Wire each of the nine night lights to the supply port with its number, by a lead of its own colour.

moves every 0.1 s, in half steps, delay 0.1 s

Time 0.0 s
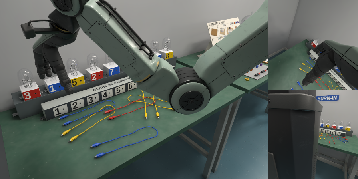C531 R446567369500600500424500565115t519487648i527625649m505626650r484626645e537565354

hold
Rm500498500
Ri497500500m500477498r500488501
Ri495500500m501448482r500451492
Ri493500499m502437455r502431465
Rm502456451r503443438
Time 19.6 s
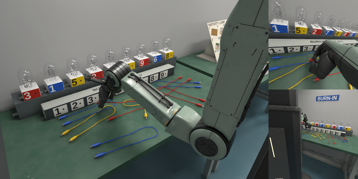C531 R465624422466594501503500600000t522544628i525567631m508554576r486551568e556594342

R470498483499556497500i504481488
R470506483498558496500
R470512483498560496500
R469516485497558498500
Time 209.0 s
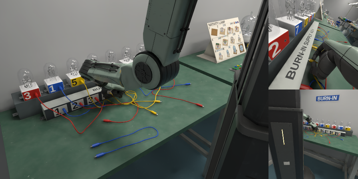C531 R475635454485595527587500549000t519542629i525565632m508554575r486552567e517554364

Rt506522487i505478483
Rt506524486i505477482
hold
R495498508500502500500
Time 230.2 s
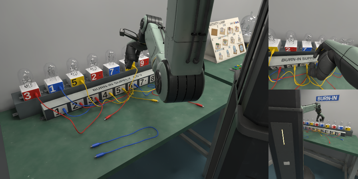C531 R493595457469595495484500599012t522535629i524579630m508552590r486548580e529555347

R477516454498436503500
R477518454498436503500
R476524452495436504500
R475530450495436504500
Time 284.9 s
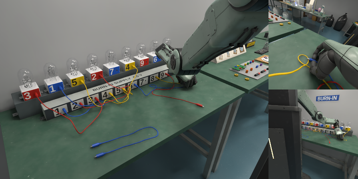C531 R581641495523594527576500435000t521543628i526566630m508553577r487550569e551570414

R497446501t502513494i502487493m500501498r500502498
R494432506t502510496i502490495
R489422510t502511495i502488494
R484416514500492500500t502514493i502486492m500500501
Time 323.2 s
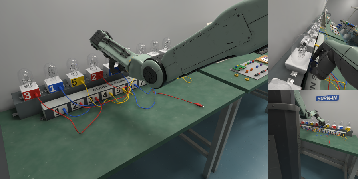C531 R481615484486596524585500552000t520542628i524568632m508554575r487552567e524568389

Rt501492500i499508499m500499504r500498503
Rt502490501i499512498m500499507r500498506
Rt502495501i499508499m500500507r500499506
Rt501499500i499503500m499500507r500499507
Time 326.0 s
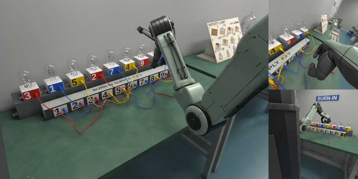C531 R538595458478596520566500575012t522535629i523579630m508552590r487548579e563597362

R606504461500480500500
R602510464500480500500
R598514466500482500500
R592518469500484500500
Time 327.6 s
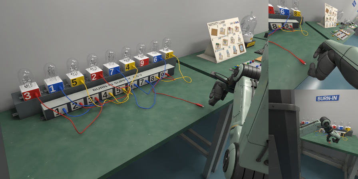C531 R594630438471595512538500592012t522535629i523579630m508552590r487548579e574602324

hold
R497502501500502500500
R485508505500508500500
R469514511500516500500
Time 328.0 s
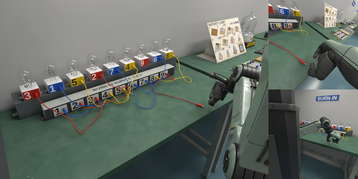C531 R593631438472595513541500591012t522535629i523579630m508552590r487548579e574602323

R456522517500524500500
R450528518500528500500
R460530514500522500500
R475530510500514500500
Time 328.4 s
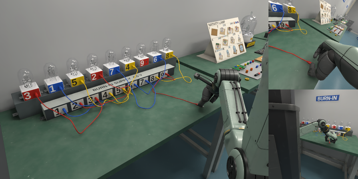C531 R584636442474595517556500583012t522535629i523579630m508552590r487548579e575602321

R490528505
R497522501500502500500
R500512500
hold
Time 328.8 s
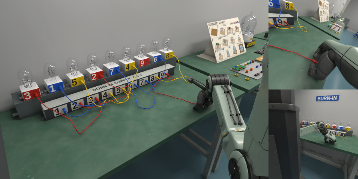C531 R582641443475595518559500580012t522535629i523579630m508552590r487548579e576602321

hold
Rt499501500i500498500
Rt499504500i500495500
hold
Ri501495500
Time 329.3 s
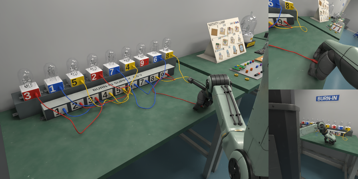C531 R582641443475595518559500580008t522537628i524575630m508552590r487548579e576602321

Ri501495500
Rt500502500i501495500
Ri500495500
Rt500502501i500495500
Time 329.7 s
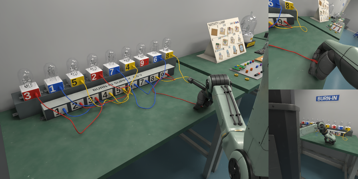C531 R582641443475595518559500580003t522539628i525570631m508552590r487548579e576602321

Rt500503501i500495500
Rt500499500i500500499
Rt500507497i501494496m500500498r500501499
Rt502514493i503487491m500500496r500500496
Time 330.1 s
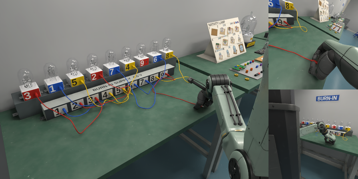C531 R582641443475595518559500580000t523541628i525567630m508552589r487548579e576602321

Rt502519490i504483489
Rt502517491i503484490m500500496r500500496
Rt502517492i503484491m500500496r500500497
Rt502513494i503487493m500500496r500500497
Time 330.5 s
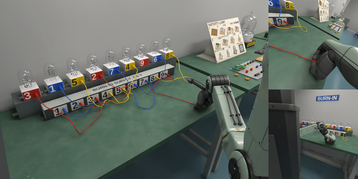C531 R582642443475595518559500580000t522542627i525566629m508553584r487548574e576602321

Rt502515493i503485492m500500496r500501497
R500498500t503518491i504483489m500500496r500501497
R499484502500494500500m500500496r500501497
R500470504500486500500t503517491i504484490m500500497r500501497
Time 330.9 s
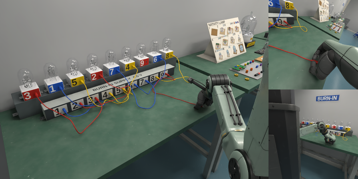C531 R582640443475595518558500582000t522542627i525565630m508553578r487549570e576602321

R498474511500470500500t502512494i502488493m500501497r500501497
R496486517499454502500t502508497i502492496m500501497
R495494518499448502500m500501498r500502499
R496494521500446500500t502511495i502489494m500501500
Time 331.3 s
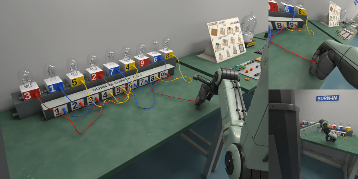C531 R581636445471595510535500594000t522542628i525566630m508554575r487551567e576602326

R495494518500446500500t502513494i502488493
R495492518500448500500t502515492i503486491
R495494518500448500500t503517491i502484489
R494494520500446500500t504518490i500483488
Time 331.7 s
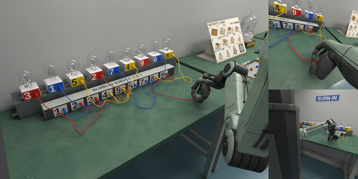C531 R580635449470595498495500600000t521542628i526565631m508554575r487552567e578602338

R494496520500446500500
R496496521499448502500
R496498524499450502500
R499502528500450500500
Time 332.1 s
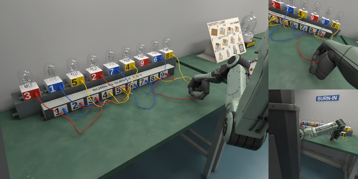C531 R579634453472595486455500589000t522542628i525565630m508554575r487552567e584600354

R499504531500450500500
R500506533500452500500
R502508534500452500500
R504510534500454500500
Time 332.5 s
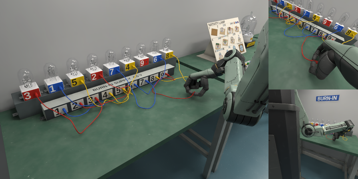C531 R579636459480595477425500566000t522542628i525565630m508554575r487552567e590593373

R505512537500460500500
R507516538500470500500
R509518530501484498500
R510516521
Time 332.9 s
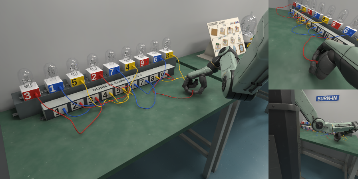C531 R581639468487595471409500542000t522542628i525565630m508554575r487552567e594581393

R505510510
R503502502502500501500
Rt503517491i503484490
R500500500t503513494i502488493m500500499r500500499
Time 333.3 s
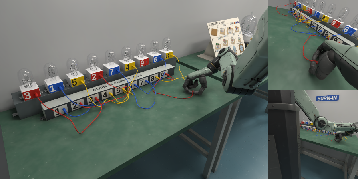C531 R582641469487595472409500542000t522542628i525565630m508554575r487552567e595579395

Rt502508496i501492495
Rt501503499i501497499
Rt499500500i501500500m500500501r500500501
hold
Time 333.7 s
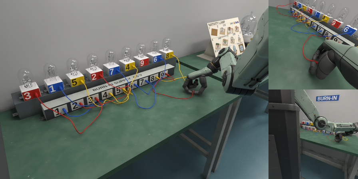C531 R582641469487595472409500542000t523542628i525566631m508554575r487552566e595579395

Rt500499499i500501499
hold
Rt500497499i499503499
Rt500493500i498509499m500499504r500498503
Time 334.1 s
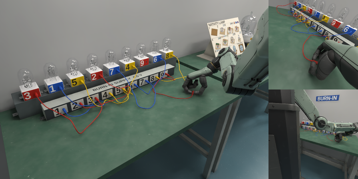C531 R582641469487595472409500542002t522540628i525567630m508555576r487552567e595579395

Rt500492501i498511500m500498508r500497507
Rt500496501i499507500m500498509r500497508
R500498500m500499508r500499507
R500486500t500501500m500500505r500499505
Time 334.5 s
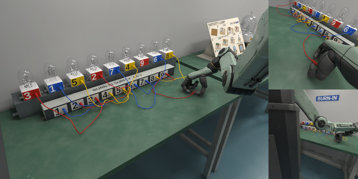C531 R582641469487595472409500542013t522533628i523578630m508552585r487549575e595579395

R501472503t500501500m500501503
R507468514m500500502r500500502
R513468528
R518474538m500500501
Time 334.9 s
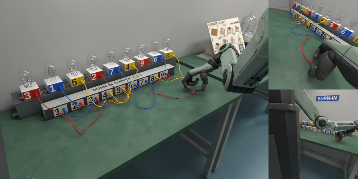C531 R583635472487595472409500542012t522534628i523578630m508552589r487548579e596578396

R519478544
R517484537
R511488526
R506492513
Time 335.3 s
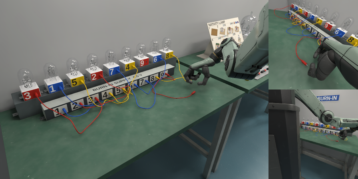C531 R587631480487595472409500542012t522534628i523578630m508552589r487549579e599567407

R502496504
R500500500501500498500
hold
R500500500500502500500
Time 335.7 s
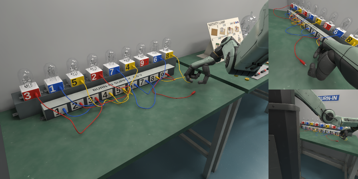C531 R587630481487595472409500542012t522534628i523578630m508552589r487549579e600567407

R499498497500512500500
R500494493500522500500
R499492487500532500500
R497490486499540502500
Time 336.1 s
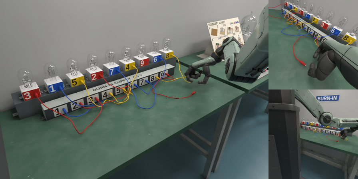C531 R587629480484595474415500553012t522534628i523578630m508552589r487549579e599571403

R498492484499546502500
R498492484499552502500
R498492482499556502500
R497492479500560500500
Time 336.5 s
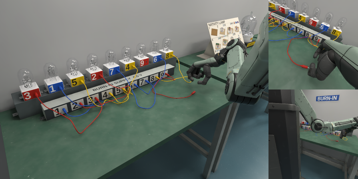C531 R586627477475595481440500580012t522534628i523578630m508552589r487549579e596584388

R495492478500564500500i500501500
R494492477499566502500
R494494477499566502500
R492496478499566502500
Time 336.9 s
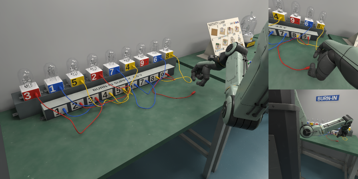C531 R585625473468595495486500599012t522534628i523579630m508552590r487549579e589595370

R492498478500566500500t500499500
R492500478500564500500
R491500480502562501500
R493502481502560501500
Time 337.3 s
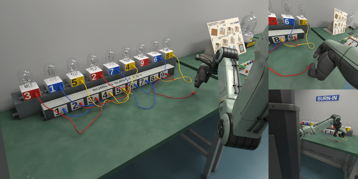C531 R583625469470594514541500591013t522534628i523579630m508552590r487549579e580601351

R493504481499558502500
R492506483499558502500
R492506483500558500500
R490506482500558500500
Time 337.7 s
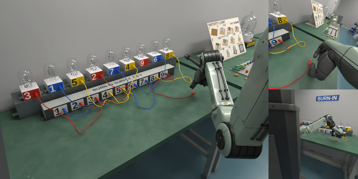C531 R583625465476594525573500568013t522534628i523579630m508552590r487549579e577602346

R490510482500560500500
R490512482498564499500
R488512482497566501500
R486514484499564502500
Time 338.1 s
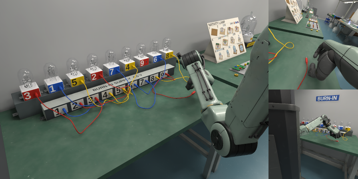C531 R581627461491593534596500527013t522534628i523579630m508552590r487549579e574601348

R488516485499560502500
R491514485497554501500
R493510488497542501500
R496508495497526501500
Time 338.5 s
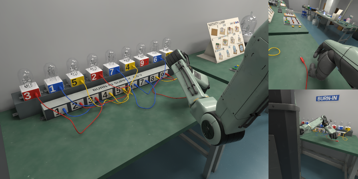C531 R580630458507593536598500480013t522534628i523579630m508552590r487549579e569599359

R498504499497512501500
hold
hold
R503508514500508500500
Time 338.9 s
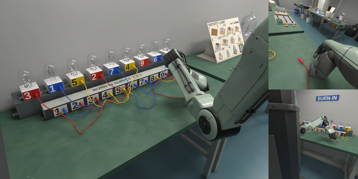C531 R580630458509593535597500475013t522534628i523579630m508552590r487549579e568598361

R505516532500518500500
R510524547498524499500t500502500i500498500m500500499
R512528551498528499500t500501500i500499500m500501500
R510530540500524500500t500503499i500498499m500500499r500500499
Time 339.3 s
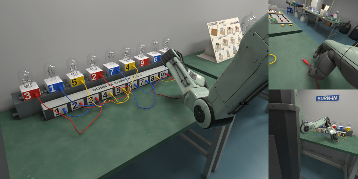C531 R582634465514593533592500461012t522534628i523578630m508552589r487549579e566595370

R505530525500514500500t500499500i500501500m500500501r500500501
R502526511502506501500t500499501i500501501r500500501
R501520503502502501500t500499501
R501512498
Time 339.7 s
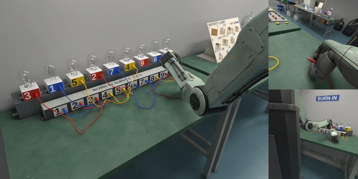C531 R583641470518593531588500452012t522534629i523579631m508552590r487548580e565590380

hold
Rt500502500i500498500
Rt500505500i500495500
hold
Ri501495500
